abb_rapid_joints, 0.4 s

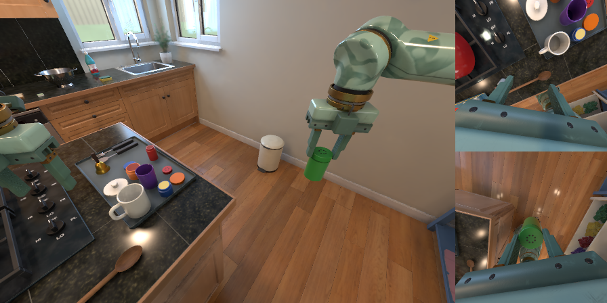R joints 133 59 -114 114 -106 112 -146, 407 -292 249, 0 -1 -100, -35 -94 1, 45. L joints 135 60 -116 114 148 -111 86, 406 295 249, -1 0 -100, 1 -100 0, 71. Torso joints 370. Base. Head -10 39. Camera 139 -14 504, 77 -13 -63, -17 -98 0
T_ROB_R: MoveAbsJ [133.5,59.3,-113.8,113.6,-105.9,112.3,-145.7], vmax, fine, tool0;
T_ROB_R: g_MoveTo 45.5;
T_ROB_L: MoveAbsJ [135.2,59.6,-115.7,113.8,147.6,-111.0,86.3], vmax, fine, tool0;
T_ROB_L: g_MoveTo 71.0;
Set_torso [370.3];
Set_base [0.0,0.0,0.0];
Set_head [-10.0,39.0];

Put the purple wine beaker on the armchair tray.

T_ROB_R: MoveAbsJ [133.5,59.3,-113.8,113.6,-105.8,112.3,-145.7], vmax, fine, tool0;
T_ROB_R: g_MoveTo 35.6;
T_ROB_L: MoveAbsJ [135.1,59.6,-115.7,113.7,147.6,-111.0,86.2], vmax, fine, tool0;
Set_base [-0.7,1.8,-3.0];
